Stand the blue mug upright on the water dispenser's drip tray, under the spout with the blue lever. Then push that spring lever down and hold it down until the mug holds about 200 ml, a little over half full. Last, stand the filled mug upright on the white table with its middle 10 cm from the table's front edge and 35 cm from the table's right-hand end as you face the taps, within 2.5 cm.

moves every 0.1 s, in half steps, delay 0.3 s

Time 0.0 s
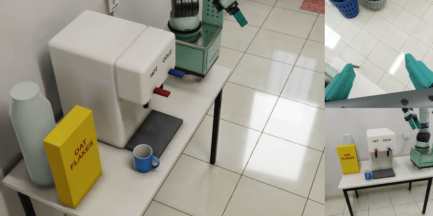C543 R572741629555583509530490405094e528691704

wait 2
R499506497500498500500
R496514491498494499500
R493524484498490499500
R490534481498486499500
R488544477497480501500e515512460
R488552473496476500500e524516454
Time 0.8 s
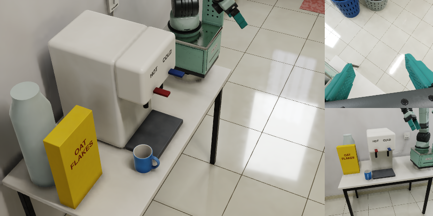C543 R572743628555583510533489406094e528691703

R487564470496472500500e525520448
R483574470494470499500e525526443
R482580471493468501500e532530443
R481586473492464502500e539536439
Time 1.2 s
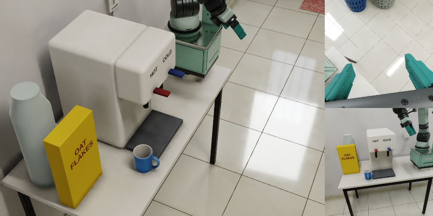C543 R569754622553583517548487413094e530694695

R479592477492460502500e546542439
R475596479492456502500e552548440
R475596484491452504500e559554444
R475594488491450504500e562558450
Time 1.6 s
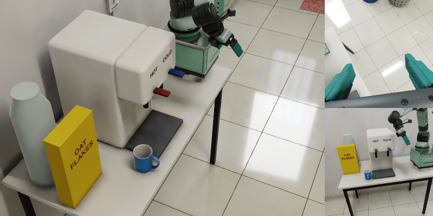C543 R565772616547584526569483429094e537700682

R471592490491446504500e569564454
R470580492493446505500e571566464
R472572496492444507500e573568472
R474564497493442508500e573570481
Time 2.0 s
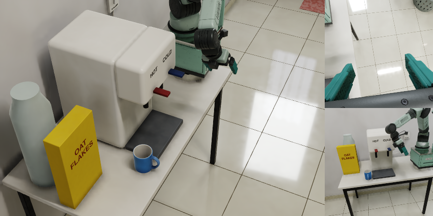C543 R559793613534587535590481460094e550712669

R473556499496438507500e574574487
R476544498498438508500e572574495
R481536496498438508500e570574503
R486526497501440507500e564572509
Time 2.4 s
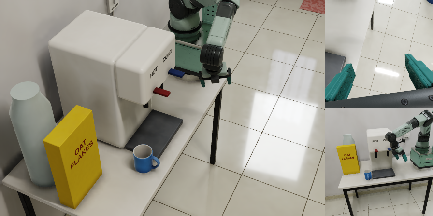C543 R554807612516590541599484497094e565727662

R490516497502444508500e558566512
R495510497504448509500e551562515
R499506497504452509500e546558517
R502502497505458507500e539552517
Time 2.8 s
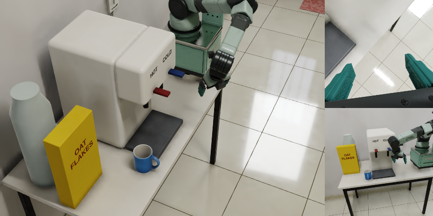C543 R549815611489590541588490546094e580743662

R505500496505462507500e532546516
R505498496505468507500e524538514
R505498498506474506500e520530514
R504498500504482505500e513522510
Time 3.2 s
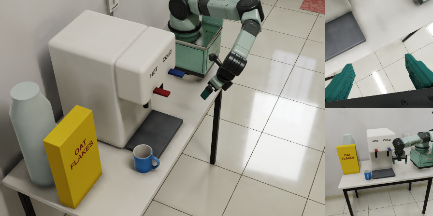C543 R549816611469588537567492573094e590756666

R503498499503490502500e508514507
R501500498502496501500
R500500500
hold
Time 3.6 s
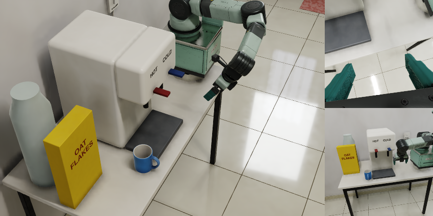C543 R550815610460585534555492583094e595762669

hold
R493506492497496501500
R485514482496492503500
R470526467495486504500
R457536450493478508500e488530480
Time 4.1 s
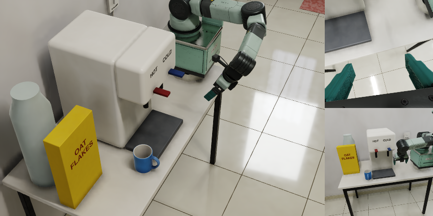C543 R550815610459585534553492584094e595763669

R446544437492472509500e487542474
R435548431491468511500e483544472
R427550429492466514500e481542473
R424548427492464514500e478544474
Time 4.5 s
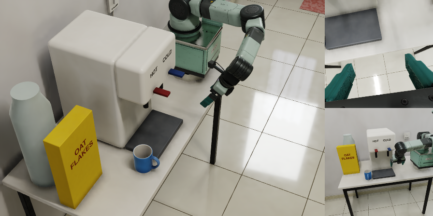C543 R545819604455585528546496589094e593767666

R420544430494464515500e475544472
R418540433496466516500e472542473
R415538436497466517500e467540472
R409536437499464518500e466540471
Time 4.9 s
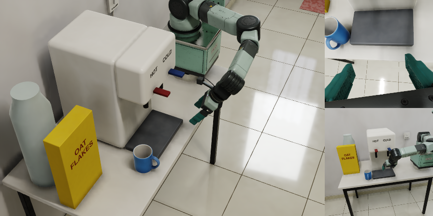C543 R529831588441580509520504598094e589777660

R407532441501464519500e463538472
R410528444501468519500e460536473
R416522453502472517500e459530475
R429516462503476515500e465524480
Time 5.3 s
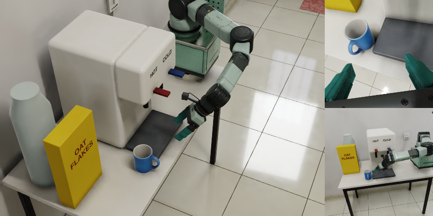C543 R510840574431572492494506600094e581785653

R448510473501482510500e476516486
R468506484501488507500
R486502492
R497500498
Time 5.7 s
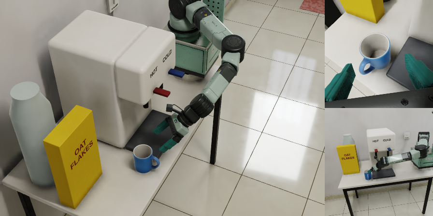C543 R494844565426565480475502597094e572792648

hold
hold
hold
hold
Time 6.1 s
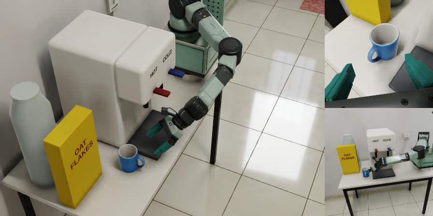C543 R488845562425562475468500595094e570793647

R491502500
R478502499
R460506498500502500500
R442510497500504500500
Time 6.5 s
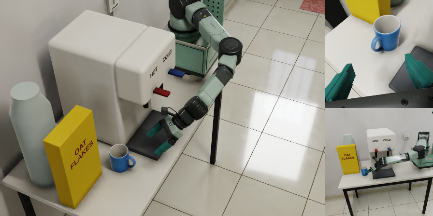C543 R488845562425562475468500595094e570793647

R424516496500506500500
R412520494e435516473
R414524493500504500500
R423528493
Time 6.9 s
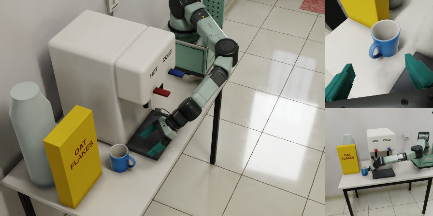C543 R479847562425561476470500595094e565793644

R445526492
R458524493
R472518493
R480514495
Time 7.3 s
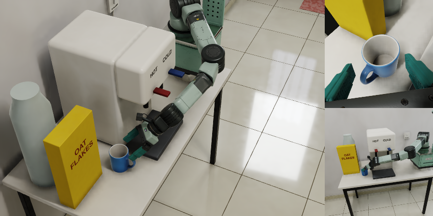C543 R461852560424562479473500596094e550797639

hold
R498502499
R500500500500500500460
R498500499500502500460
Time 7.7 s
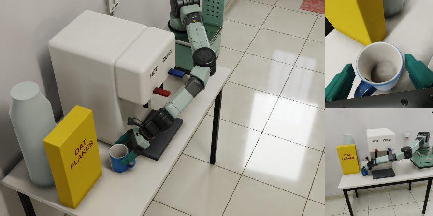C543 R454856559424562479473500596094e543800637

R498500499500502500460
R500500500500500500460
R500502500500498500490
R500502500500500500490
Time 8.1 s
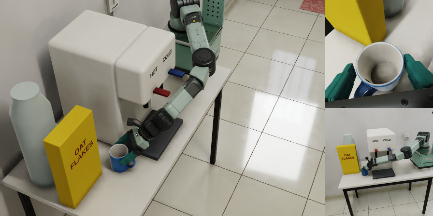C543 R454856559424562479473500596083e542800637

R500502500500500500490
hold
hold
hold
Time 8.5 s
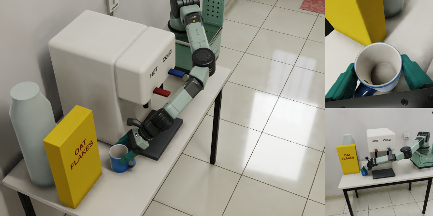C543 R454856559424561479473500596079e542800637

hold
R504492500
R512482500
R526468499
R537464500
R537472500e533490507
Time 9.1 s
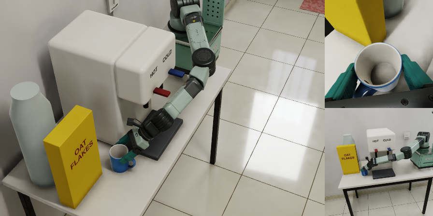C543 R454856559424561479473500596079e542800637

R525484500
R513492501
hold
hold
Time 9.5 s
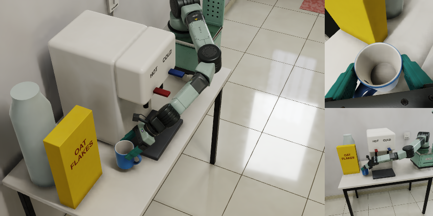C543 R461850559424562479473500596079e549796638

hold
R511496501
R525494505
R547492510
R566490521500502500500
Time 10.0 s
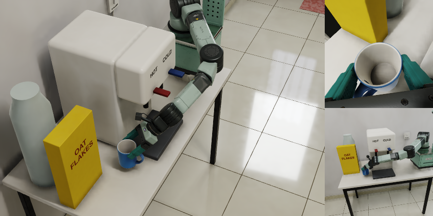C543 R462849559424561479473500596079e550796638

R580486538500504500500e579496535
R588486556500506500500
R581488573500506500500
R569490585502508501500e590490560
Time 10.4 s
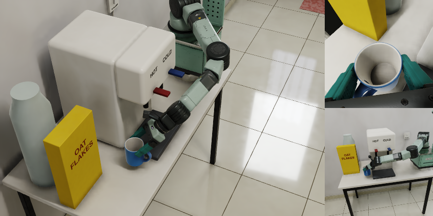C543 R472848561424561479473500596079e559794641

R558492597502510501500e584494563
R548494603502510501500e577492567
R539498602500508500500e567490565
R531504605500508500500e559490566
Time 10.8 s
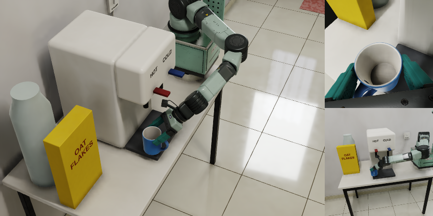C543 R489845576423562482477500597079e579792652

R514510602e548492557
R500518594502504501500e536494546
R491518573e520496530
R489516551
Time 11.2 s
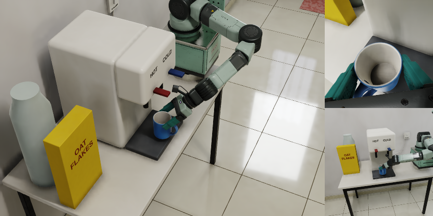C543 R498845598422562486483501599079e595790667

R489512533500502500500
R490508522
R495504509
hold
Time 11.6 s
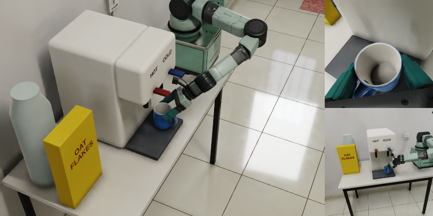C543 R497849615422562488484500599079e600788674

R500500500
hold
R500502500500500500515
hold
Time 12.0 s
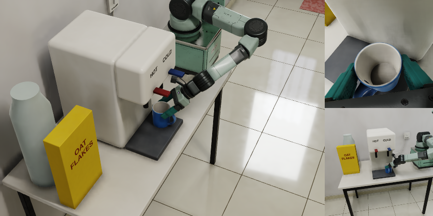C543 R496850617422562488485500599079e601788675

hold
hold
R500498500
R506492501
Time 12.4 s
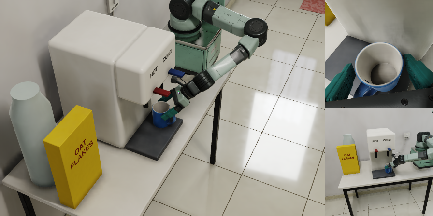C543 R496850617422561488485500599094e601788675

R515486502
R531474502500498500500
R547460499e522486538
R563448494500496500500e526486547
R572444490500496500460e526484551
